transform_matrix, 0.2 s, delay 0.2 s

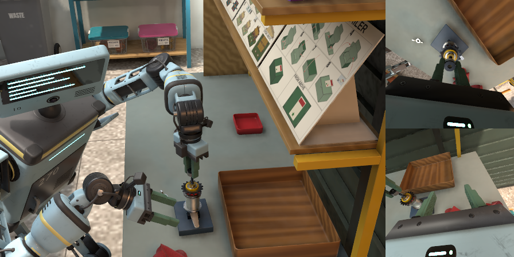R 632 -117 227, 71 51 -49, 58 -81 -1, 69. L 573 96 195, 1 0 -100, 91 -41 1, 24. Base. Camera 1126 -899 1062, -41 74 -53, 88 47 -1
right matrix: 0.401 0.580 0.709 0.632 0.279 -0.815 0.508 -0.117 0.872 -0.006 -0.489 0.227; gripper: 0.069
left matrix: 0.406 0.914 0.011 0.573 0.914 -0.406 0.001 0.096 0.005 0.010 -1.000 0.195; gripper: 0.024
base: 0.000 0.000 0.000

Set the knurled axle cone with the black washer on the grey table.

right matrix: 0.390 0.619 0.682 0.598 0.301 -0.785 0.541 -0.067 0.870 -0.006 -0.492 0.194
left matrix: 0.546 0.838 0.009 0.526 0.838 -0.546 -0.006 0.151 -0.001 0.011 -1.000 0.202; gripper: 0.019
